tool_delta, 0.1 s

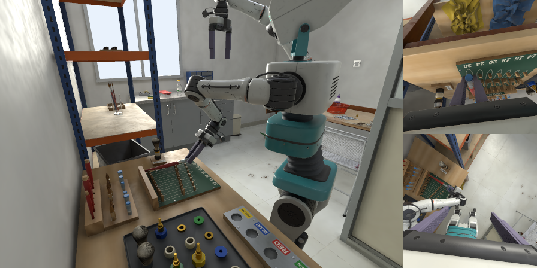R 95 -22 1067, 0 100 0, 62 0 78, 128. L -75 474 921, -62 71 -33, 46 0 -89, 20. Base. Camera 1316, -1 34 94, 100 2 0

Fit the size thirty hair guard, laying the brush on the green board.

R500500500 L502500504500500500480 B500500500
